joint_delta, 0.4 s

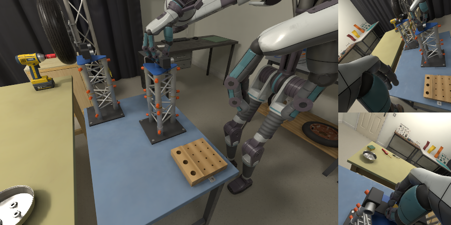R joints 67 42 -58 128 34 -99 69, 603 -96 1084, 5 0 -100, 100 -5 5, 8, tips 30 42 153, 33 65 153, 9 76 155. L joints 39 77 -20 117 92 -66 -15, 562 381 1133, 0 0 -100, -70 71 0, 48, tips 21 -24 153, 34 -92 155, 10 -93 155. Torso joints 547. Base. Camera 797 528 1283, -29 -75 -60, -93 36 -1

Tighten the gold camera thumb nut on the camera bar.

R499501499501497502500504t500498500i500502500m500502500 L501499500500499499501501t500500500 B500500500
